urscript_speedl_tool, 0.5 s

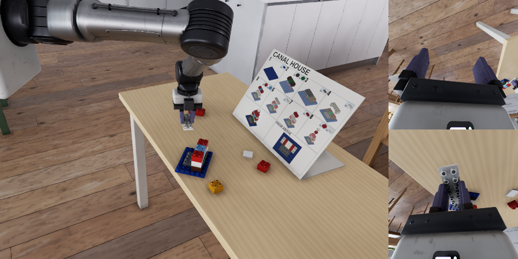R -1 554 890, 0 100 1, 99 0 14, 24. L -707 340 1242, 7 100 7, 100 -7 0, 94. Base. Camera 640, 3 56 83, 100 -5 0

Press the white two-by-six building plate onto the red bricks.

speedl(in_tool([-0.197, 0.042, -0.044, 0.01, 0.01, 0.57]), a=5) # right
rq_move(254) # right
speedl(in_tool([0.000, 0.000, 0.000, 0.00, 0.00, 0.00]), a=5) # left
rq_move(0) # left
set_base([0.000, 0.000, 0.000])
